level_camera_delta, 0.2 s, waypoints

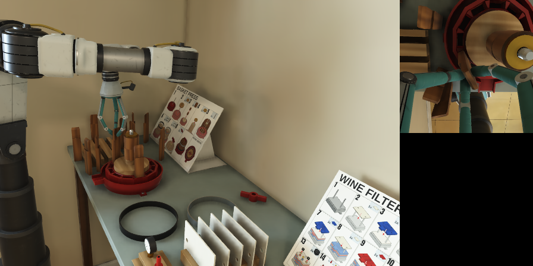R -296 496 1199, 5 100 -3, 3 -3 -100, 4, tips 0 -7 197, 12 6 199, -5 1 198. Base. Camera 674, 2 37 93, 100 -6 0

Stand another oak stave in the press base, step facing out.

R500507501500500500496t500508497i483491493m514494493
